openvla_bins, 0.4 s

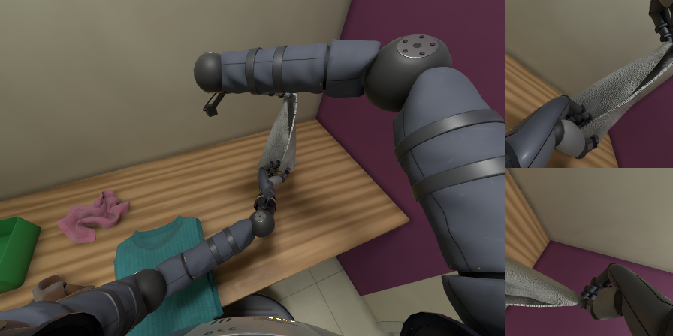R 91 -203 530, 88 30 36, 3 -81 59, 0, tips 16 39 125, 21 53 126, 5 51 126, -12 46 122, -28 49 109. L 106 -2 679, 76 -42 50, 65 60 -48, 14, tips 15 -31 124, 21 -59 125, 4 -59 125, -12 -59 122, -27 -61 109. Base. Head 0 52. Camera 752, 0 -62 -78

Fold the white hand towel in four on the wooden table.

128 128 128 128 128 128 0 128 128 128 128 128 128 128 128 128 128 128 128 128 128 128 128 128 128 128 128 128 2 128 125 128 128 133 128 128 133 128 128 134 128 127 133 128 128 128 128 128 128
